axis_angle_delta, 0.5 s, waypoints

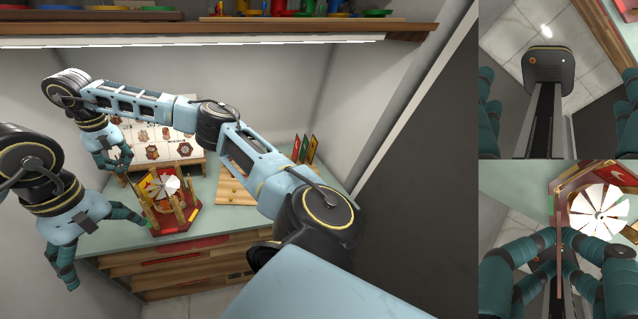R 595 -229 1122, 6 -4 -100, -32 -95 2, 0, tips 19 -6 130, 19 7 130, -19 7 131, -19 -6 131. L 403 -80 1114, 0 0 -100, 0 -100 0, 112, tips 19 66 131, 19 -66 131, -19 -66 131, -19 66 131. Base. Head -60 39. Camera 98 -75 1457, 39 -67 -63, -86 -50 0

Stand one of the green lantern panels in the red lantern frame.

right position: 0.0 0.0 -8.7; rotation: 0.95 -0.18 -0.25 0.1; thumb: 0.0 2.1 -1.3; index: 0.0 -3.6 -2.8; middle: 0.0 -3.8 -3.1; ring: 0.0 3.7 -2.8
left position: 0.0 0.0 0.0; rotation: 0.86 -0.51 0.01 0.1
base: 0.0 0.0 0.0
head: 0.1 0.1
